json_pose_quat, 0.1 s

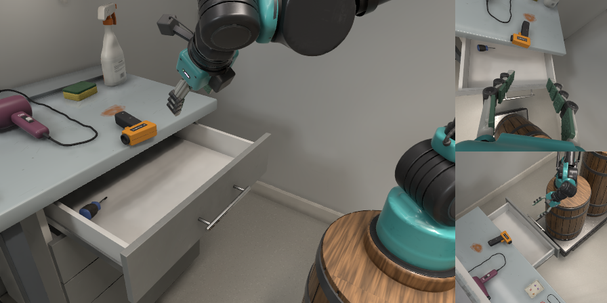R 669 149 1056, 56 -43 -71, -27 -90 34, 72. Camera 295 626 1299, 44 -73 -52, -84 -54 4
{"arm": {"position": [0.669, 0.149, 1.056], "rotation": [0.207, 0.922, -0.074, 0.319], "gripper": 0.072}}

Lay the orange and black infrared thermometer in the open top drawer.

{"arm": {"position": [0.720, 0.134, 1.044], "rotation": [0.182, 0.937, -0.086, 0.287]}}
